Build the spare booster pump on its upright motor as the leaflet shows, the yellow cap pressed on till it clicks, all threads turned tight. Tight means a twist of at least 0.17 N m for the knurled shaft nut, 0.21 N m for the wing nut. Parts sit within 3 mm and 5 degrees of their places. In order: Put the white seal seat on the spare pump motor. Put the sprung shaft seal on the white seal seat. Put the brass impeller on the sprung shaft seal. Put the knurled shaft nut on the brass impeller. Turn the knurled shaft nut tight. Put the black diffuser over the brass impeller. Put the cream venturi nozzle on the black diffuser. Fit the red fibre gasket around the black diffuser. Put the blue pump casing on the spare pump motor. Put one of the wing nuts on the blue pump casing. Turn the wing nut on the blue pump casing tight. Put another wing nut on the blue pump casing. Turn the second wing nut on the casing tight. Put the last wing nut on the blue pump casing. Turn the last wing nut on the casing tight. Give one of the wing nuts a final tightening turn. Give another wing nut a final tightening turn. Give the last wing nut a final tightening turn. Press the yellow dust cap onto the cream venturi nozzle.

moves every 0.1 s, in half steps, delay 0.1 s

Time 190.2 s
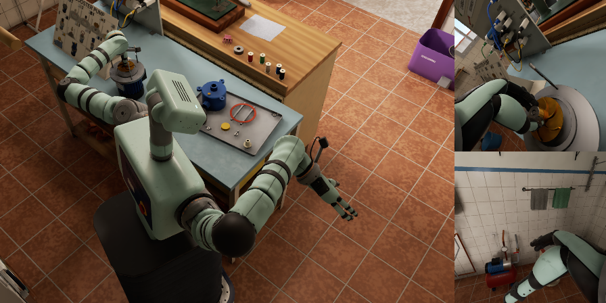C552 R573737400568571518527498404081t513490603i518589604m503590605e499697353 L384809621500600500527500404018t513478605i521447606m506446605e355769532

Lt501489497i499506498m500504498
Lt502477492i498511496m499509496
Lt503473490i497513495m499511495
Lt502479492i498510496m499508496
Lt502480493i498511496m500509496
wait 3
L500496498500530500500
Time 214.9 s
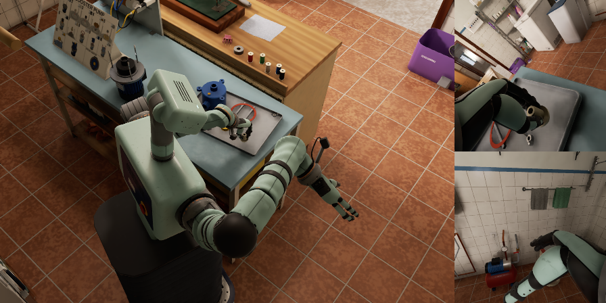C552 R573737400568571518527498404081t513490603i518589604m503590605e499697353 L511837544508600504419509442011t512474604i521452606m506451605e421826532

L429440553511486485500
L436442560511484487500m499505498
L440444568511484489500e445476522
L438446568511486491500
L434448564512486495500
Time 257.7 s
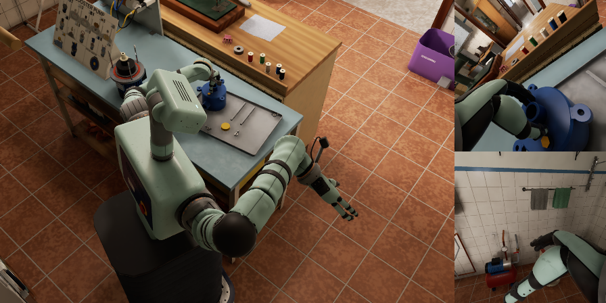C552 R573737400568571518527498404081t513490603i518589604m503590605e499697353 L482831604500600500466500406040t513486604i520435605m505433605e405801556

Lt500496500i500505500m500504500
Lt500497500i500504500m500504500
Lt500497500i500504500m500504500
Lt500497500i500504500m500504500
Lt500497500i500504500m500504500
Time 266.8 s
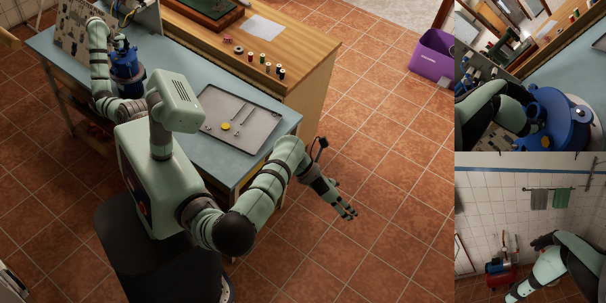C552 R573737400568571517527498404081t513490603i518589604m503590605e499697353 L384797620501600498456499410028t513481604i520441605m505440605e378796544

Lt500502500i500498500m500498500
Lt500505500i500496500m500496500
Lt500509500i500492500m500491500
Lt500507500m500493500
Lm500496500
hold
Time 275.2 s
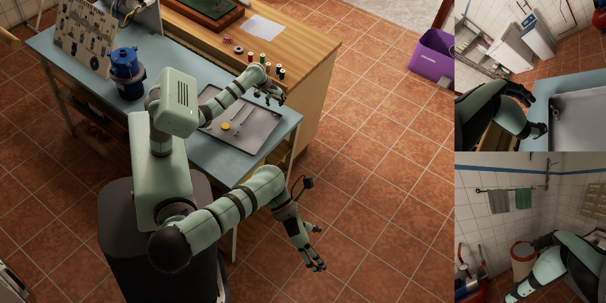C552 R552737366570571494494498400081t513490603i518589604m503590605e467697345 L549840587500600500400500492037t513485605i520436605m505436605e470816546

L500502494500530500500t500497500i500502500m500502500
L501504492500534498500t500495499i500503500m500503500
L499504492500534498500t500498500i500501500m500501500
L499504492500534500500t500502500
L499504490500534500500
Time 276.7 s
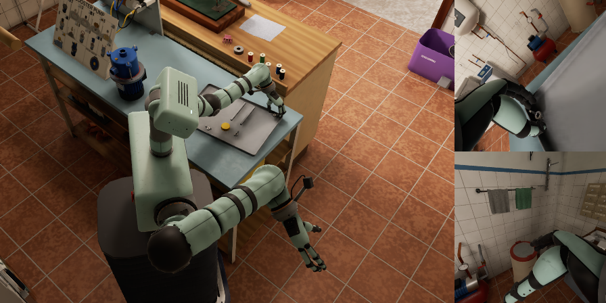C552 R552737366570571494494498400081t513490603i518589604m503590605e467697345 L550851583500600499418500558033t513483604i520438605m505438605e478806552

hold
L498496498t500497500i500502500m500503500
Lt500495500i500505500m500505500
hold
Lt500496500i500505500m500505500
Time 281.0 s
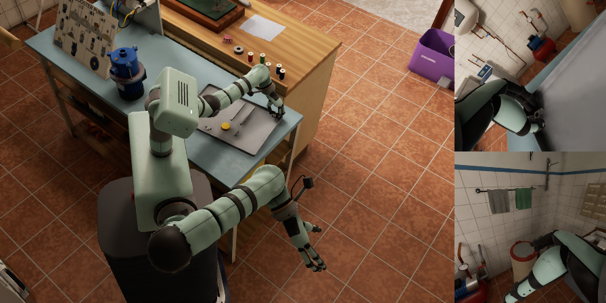C552 R552737366570571494494498400081t513490603i518589604m503590605e467697345 L550851583500600500418500557023t513479604i520443605m505443605e478807551

L500508500
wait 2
Lm500498500
hold
Lm500497501
L500498500m500496501
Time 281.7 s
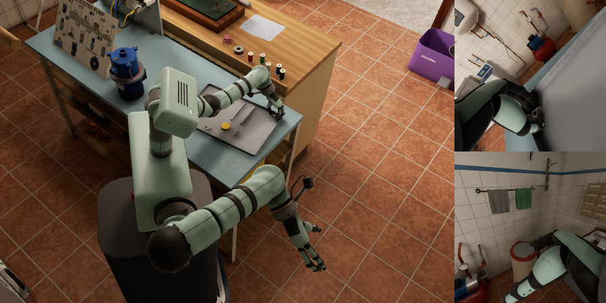C552 R552737366570571494494498400081t513490603i518589604m503590605e467697345 L550853583500600500418500557022t513479604i520443605m505445604e478807551

Lt500495500i500504500m500503501
hold
L498498498i500504500m500505500
Lt500496500i500504500m500505500
Lt500496500i500504500m500505500
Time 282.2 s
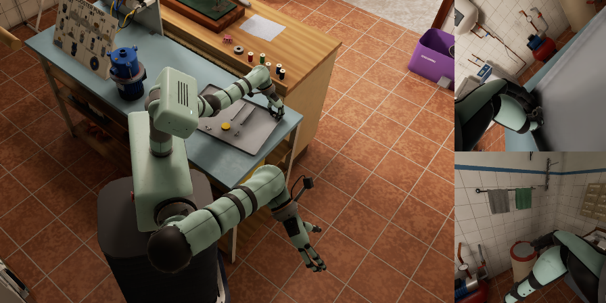C552 R552737366570571494494498400081t513490603i518589604m503590605e467697345 L550853583500600500418500557014t513475604i520448605m505449605e478806551

Lt500496500i500504500m500505500
Lt500495500i500504500m500505500
Lt499500500i500505500m500500499
Lt500500499i500505500m500499499
Lt500498499i500503500m500502499
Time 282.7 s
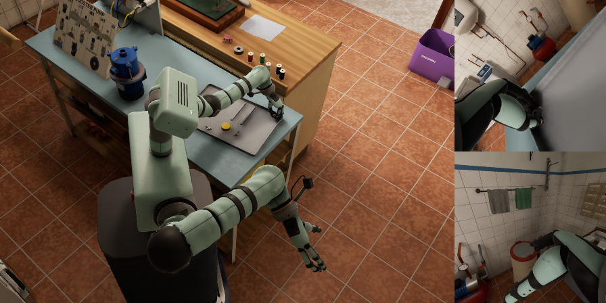C552 R552737366570571494494498400081t513490603i518589604m503590605e467697345 L550853583500600500418500557008t513473605i520453606m505451605e478806551

Lt500492498i499501499m500505499
Lt501488497i499502498m500506498
Lt501487497i499503498
hold
Lt501489497i499504499m499506498
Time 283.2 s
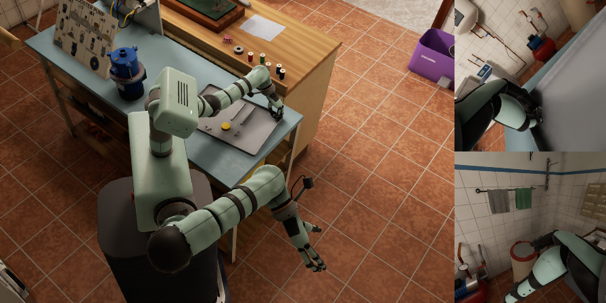C552 R552737366570571494494498400081t513490603i518589604m503590605e467697345 L550853583500600500418500557006t513471605i520453605m506452605e478806551

hold
hold
L498474500
L498446500
L498422498
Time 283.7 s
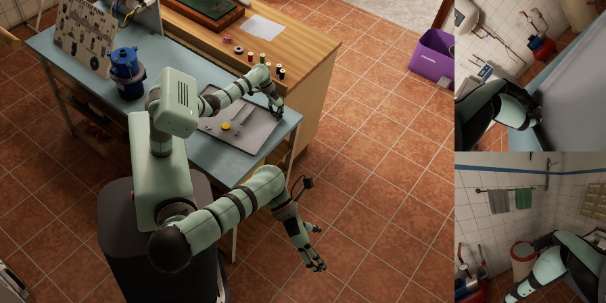C552 R552737366570571494494498400081t513490603i518589604m503590605e467697345 L550847583500600500418500557006t513471605i520453605m505452606e478806552

L500406498e506486508
L500398498e513478511
L498396498
L498396498
L498404498
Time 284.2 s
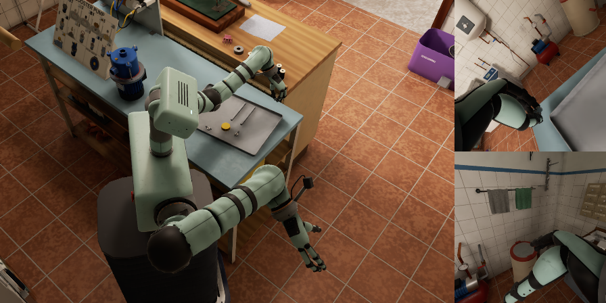C552 R552737366570571494494498400081t513490603i518589604m503590605e467697345 L550821583500600500418500557006t513471605i520453605m505452606e479800556

L500420500
L498442500
L498466498
Lt500490497i499505498m500507496
hold
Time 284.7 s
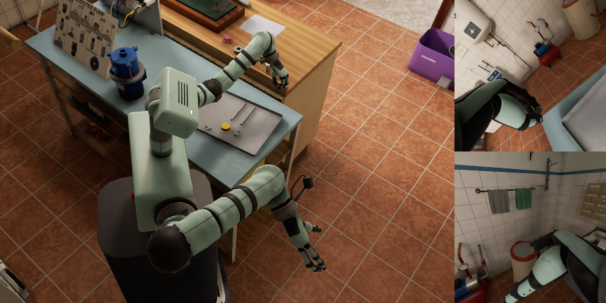C552 R552737366570571494494498400081t513490603i518589604m503590605e467697345 L550808583500600500418500557006t513471605i520453605m505452606e480794560

hold
hold
B499501506
B498503517
B497504529
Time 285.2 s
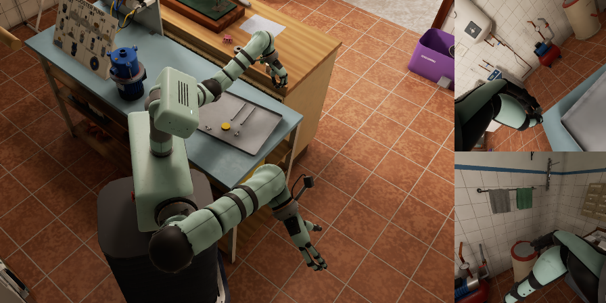C552 R554737369570571496496498400081t513490603i518589604m503590605e468697346 L546808585500600500417500555006t513471605i520454605m506453605e477794561

B495506541
B493507551
B492508559
B492510566
B491511571
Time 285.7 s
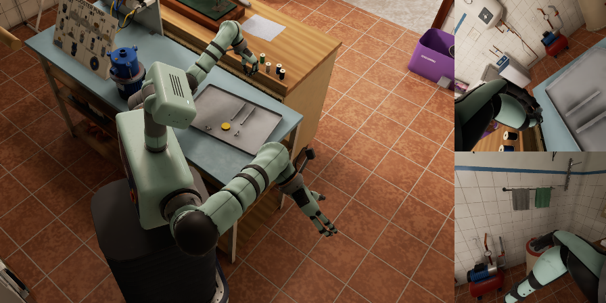C552 R561737396570571510517498401081t513490603i518589604m503590605e483697357 L510808607500600500407500537006t513471605i520454605m506453605e447795569

B490510573
B490510574
B491511574
B491510570
B491509564
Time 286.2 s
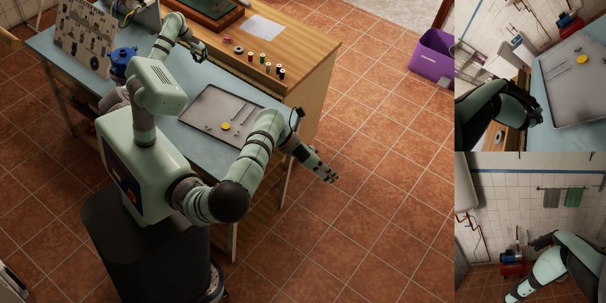C552 R563737436564571529543498410081t513490603i518589604m503590605e499697376 L455808624500600500400500510006t513471605i520454605m506453605e405795570

B493508558
B494507549
B495506538
B497504527
B498502515
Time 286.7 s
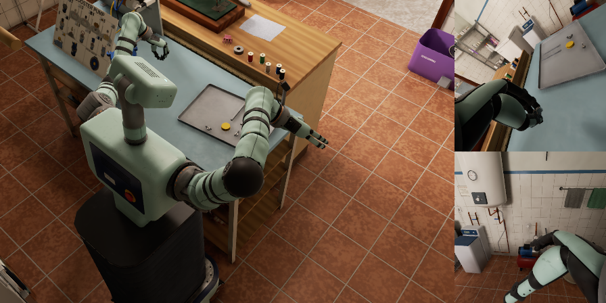C552 R558737460558571540558498419081t513490603i518589604m503590605e506697390 L420808626501600500400500493006t513471605i520454605m506453605e380794564

hold
hold
hold
hold
hold
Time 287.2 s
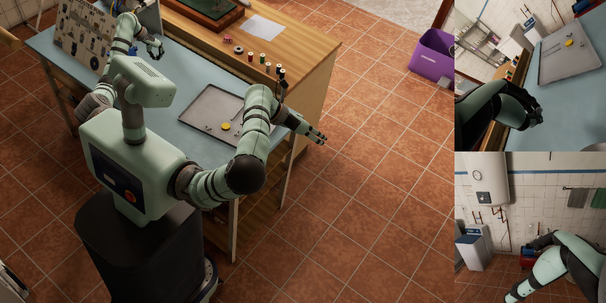C552 R558737461558571541559498419081t513490603i518589604m503590605e506697390 L418808626500600500400500492006t513471605i520454605m506453605e379794564

L498476498
L496456498500496500500
L490448497500484500500
L482448495500472500500
L476454496500466500500
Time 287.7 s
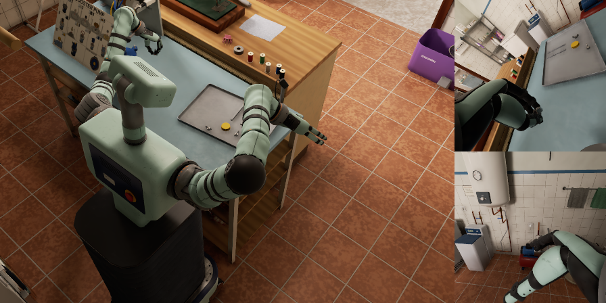C552 R558737461558571540559498419081t513490603i518589604m503590605e506697390 L416798626500600500402500480006t513471605i520454605m506453605e375791565

L474464498500464500500e478502495
L474470498500464498500e482504495
L476474498500464498500
L474478498500464500500
L474478498500464500500
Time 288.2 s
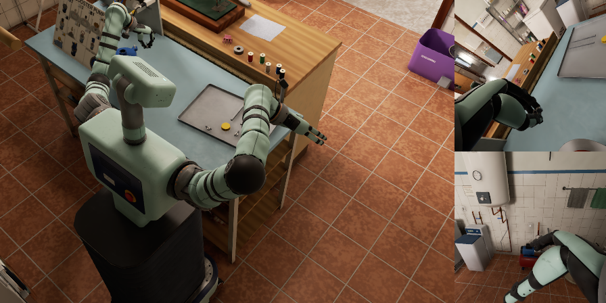C552 R558737461558571540559498419081t513490603i518589604m503590605e506697390 L409791626501600500415500447006t513471605i520454605m506453605e368792563

L476480498500466500500
L474482498500466500500t501490497i499503499m499508496e484500495
L474482496500464500500e484500495
L476484496500464500500e482498495
L476484498500464502500e482496495
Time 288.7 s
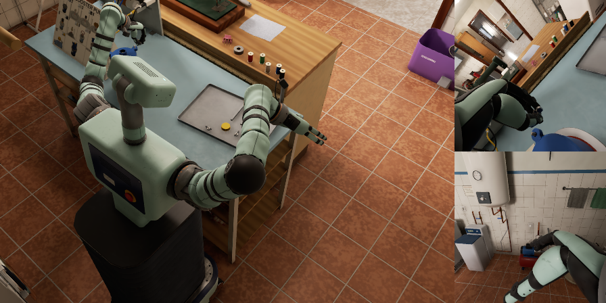C552 R558737461558571540559498419081t513490603i518589604m503590605e506697390 L402786626501600500438501422006t513471605i520453605m505453605e362792561

L474486498500464502500e482494497
L476486498500464500500e482494497
L476486498500464500500e484492497
L474488496500464500500e484490497
L474488496500464500500e484490497
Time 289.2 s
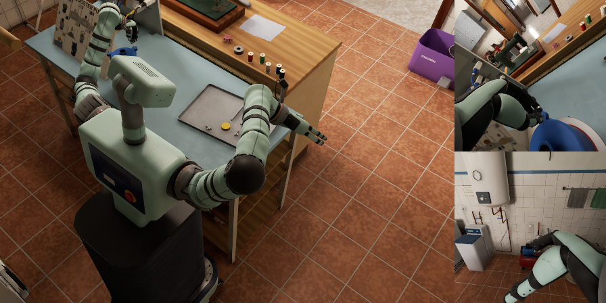C552 R558737461558571540559498419081t513490603i518589604m503590605e506697390 L395784626500600500469500405006t514471605i520453605m505453605e357790560

L476488498500464500500
L476488498500464502500
L474490498500464502500
L476492498500464500500
L476492496500464500500e490488501
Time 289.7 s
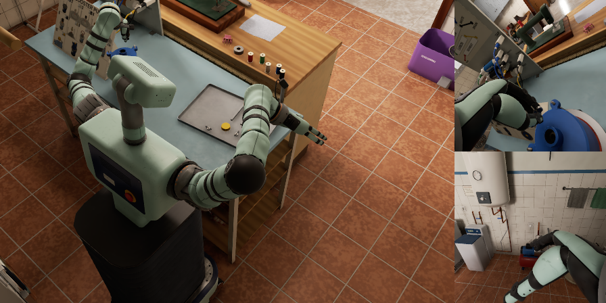C552 R558737461558571540559498419081t513490603i518589604m503590605e506697390 L388782626500600500504500400006t514471605i520453605m505453605e352786559

L474492496500464500500e492488501
L476492498500464500500e482476499
L476492498500464502500e470458498
L474494498500464500500e466454494
L474494496500464500500e468446494
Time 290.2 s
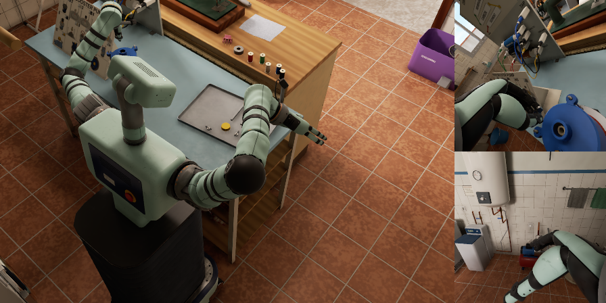C552 R558737461558571540559498419081t513490603i518589604m503590605e506697390 L381781626500600500538500408006t514471605i520453605m505453605e346777559

L476496496500464500500e476450496
L476498498500464500500t499490497e480450495
L476500498500466500500e482444495
L476500496500464500500
L474502496500464500500e494452498
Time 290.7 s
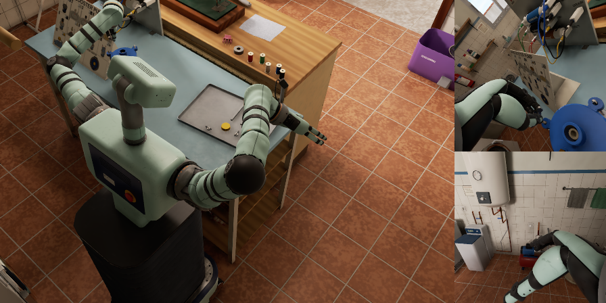C552 R558737461558571540559498419081t513490603i518589604m503590605e506697390 L374782625500600500568500427006t513471605i520453605m505453605e340763558

L474504498502464500500e496460496
Re502496502 L476512498502464500500e500468500
L478518497500468500500e500472500
L484534497498476500500e502494500
L492532497500486500500e498510498
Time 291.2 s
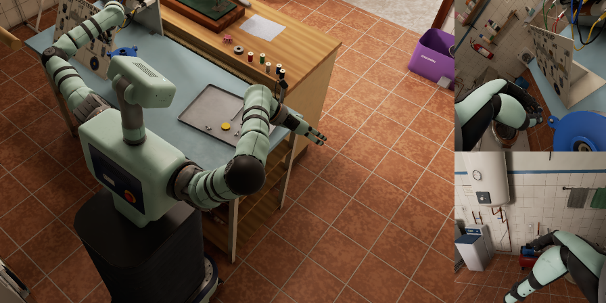C552 R558737461558571540559498419081t513490603i518589604m503590605e506697390 L368787625500600500587500451006t513471605i520453605m505453605e340755557

L496522496
hold
hold
hold
hold
hold
